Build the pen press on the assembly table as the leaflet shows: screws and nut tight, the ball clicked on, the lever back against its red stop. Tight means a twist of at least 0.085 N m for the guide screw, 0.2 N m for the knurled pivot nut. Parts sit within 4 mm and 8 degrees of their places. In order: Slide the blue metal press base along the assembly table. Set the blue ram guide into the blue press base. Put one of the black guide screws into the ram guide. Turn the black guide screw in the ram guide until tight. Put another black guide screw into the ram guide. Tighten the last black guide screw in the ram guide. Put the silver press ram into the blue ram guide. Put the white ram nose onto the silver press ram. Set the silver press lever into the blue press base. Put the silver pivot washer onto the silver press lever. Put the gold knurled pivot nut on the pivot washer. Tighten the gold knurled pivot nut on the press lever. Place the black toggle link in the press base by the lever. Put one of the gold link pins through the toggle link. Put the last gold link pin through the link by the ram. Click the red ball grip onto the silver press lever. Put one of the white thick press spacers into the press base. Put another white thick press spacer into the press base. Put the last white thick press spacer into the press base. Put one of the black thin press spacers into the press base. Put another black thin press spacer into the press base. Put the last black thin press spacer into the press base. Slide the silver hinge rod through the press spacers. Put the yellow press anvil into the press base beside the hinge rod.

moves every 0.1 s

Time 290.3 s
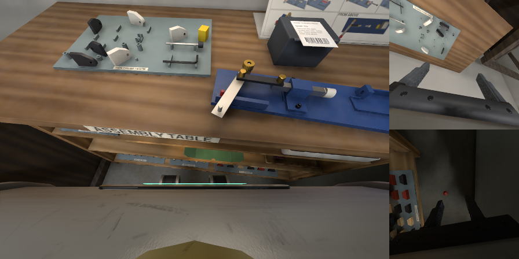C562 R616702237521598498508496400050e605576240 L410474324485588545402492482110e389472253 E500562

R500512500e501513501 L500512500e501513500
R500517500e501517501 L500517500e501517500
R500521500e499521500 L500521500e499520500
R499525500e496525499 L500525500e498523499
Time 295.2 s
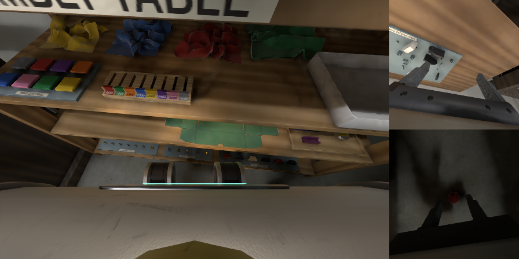C562 R610710253530595506519500402056e593586246 L410473324485588545402492482110e389472253 E500562

R503510500
R502507500
R502505501
R501503500
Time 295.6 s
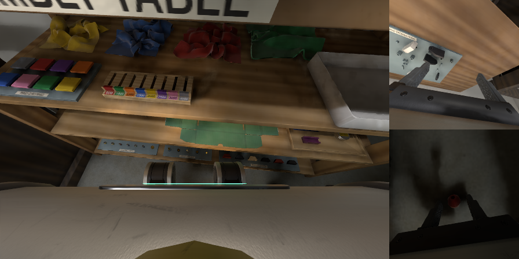C562 R611714253530595506519500402056e586590246 L410473324485588545402492482110e389472253 E500562

hold
hold
R500500500500500500460
R500500500500500500460
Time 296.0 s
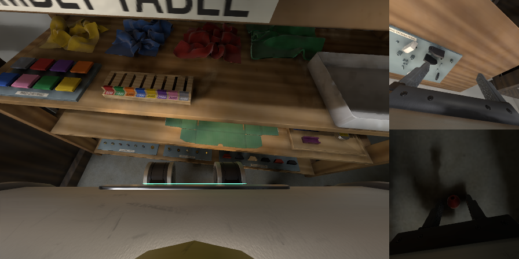C562 R611714253530595506519500402038e586590246 L410473324485588545402492482110e389472253 E500562

R500500500500500500462
hold
R500499500
R498494500
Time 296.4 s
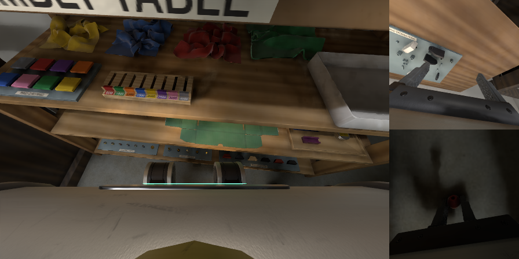C562 R611713253530595506519500402028e586590246 L410473324485588545402492482110e389472253 E500562

R497487499
R497483496500501500500
R499483493500502501500
R503486487499503503500
